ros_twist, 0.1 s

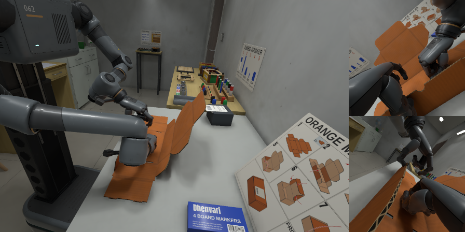R 546 -104 796, -2 34 -94, -8 94 34, 0, tips 37 65 101, 25 45 64, 6 40 64, -13 38 60. L 492 -26 866, 20 3 -98, -97 -16 -20, 32, tips 17 -14 110, 27 -80 112, 6 -44 75, -13 -40 67. Base. Camera 737 -596 1249, -16 87 -47, 97 22 8

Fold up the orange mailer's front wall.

right_twist: {linear: {x: 0.000, y: 0.000, z: 0.000}, angular: {x: 0.00, y: 0.00, z: 0.00}}
right_gripper: {position: 0.000}
right_thumb: {thumb_x: 0.000, thumb_y: 0.000, thumb_z: 0.000}
right_index: {index_x: 0.000, index_y: 0.000, index_z: 0.000}
right_middle: {middle_x: 0.000, middle_y: 0.000, middle_z: 0.000}
right_ring: {ring_x: 0.000, ring_y: 0.000, ring_z: 0.000}
left_twist: {linear: {x: -0.155, y: -0.020, z: -0.035}, angular: {x: 0.00, y: 0.00, z: 0.00}}
left_gripper: {position: 0.031}
left_thumb: {thumb_x: 0.000, thumb_y: 0.000, thumb_z: 0.000}
left_index: {index_x: 0.000, index_y: 0.000, index_z: 0.000}
left_middle: {middle_x: 0.000, middle_y: 0.000, middle_z: 0.000}
left_ring: {ring_x: 0.000, ring_y: 0.000, ring_z: 0.000}
cmd_vel: {linear: {x: 0.000, y: 0.000}, angular: {z: 0.00}}
